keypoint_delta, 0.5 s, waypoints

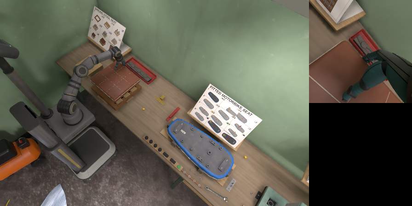R -215 1348 1137, -25 92 -29, 59 38 71, 81, tips 13 -11 103, 18 90 104, 4 90 105. Base. Camera 1515, 6 86 50, 100 -7 0

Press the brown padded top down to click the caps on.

R506457492501502503502501503t500500500i500498501m500500500
